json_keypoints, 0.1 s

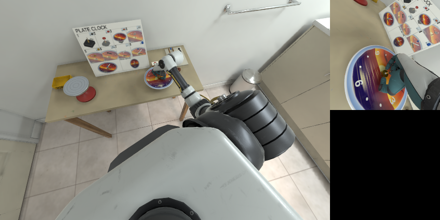R 508 -315 886, 0 -1 -100, 91 42 -1, 15, tips 17 25 107, 17 68 108, 7 44 74, -10 40 66, -21 39 60. Base. Head -35 65. Camera 42 -40 1505, 34 -24 -91, -57 -82 0
{"arm": {"points": [507.6, -313.1, 1005.7, 491.5, -322.0, 885.8, 523.6, -307.3, 885.6], "thumb": [17.1, 25.4, 106.6], "index": [17.2, 67.9, 108.0], "middle": [6.7, 43.6, 73.8], "ring": [-10.1, 40.4, 65.8], "little": [-21.1, 39.0, 59.7]}, "base": [0.0, 0.0, 0.000], "head": [-0.610, 1.133]}

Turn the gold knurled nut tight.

{"arm": {"points": [509.5, -313.3, 1006.0, 498.8, -328.2, 886.1, 519.6, -300.0, 885.9], "thumb": [16.8, 24.7, 106.7], "index": [17.2, 68.0, 107.9], "middle": [6.7, 43.6, 73.9], "ring": [-10.2, 40.3, 65.5], "little": [-20.9, 39.7, 58.9]}, "base": [-0.1, 0.0, 0.000], "head": [-0.607, 1.131]}
